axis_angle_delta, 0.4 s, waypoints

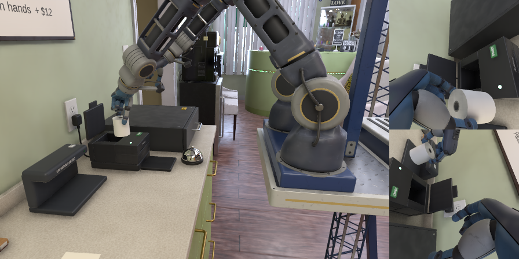R 728 -250 273, 36 -10 -93, 63 76 16, 39, tips 13 4 105, 13 75 106, 5 36 62, -8 34 55. L 752 -11 198, 18 16 -97, -66 75 0, 30, tips 12 -9 104, 13 -66 105, 5 -38 53, -9 -36 47. Camera 397 775 448, 14 -94 -33, -99 -15 0

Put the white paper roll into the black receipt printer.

right position: 0.0 0.0 0.0; rotation: -0.35 0.67 0.66 0.1; gripper: 3.9; thumb: 0.0 -0.1 0.0; index: 0.0 0.1 0.0; middle: 0.0 0.0 -0.1; ring: 0.0 0.0 0.0
left position: 6.7 -7.0 -1.0; rotation: 0.09 -0.14 0.99 2.5; gripper: 1.5; thumb: 0.1 -1.2 -0.1; index: 0.0 1.2 -0.1; middle: 0.0 0.0 0.1; ring: 0.0 0.0 0.0
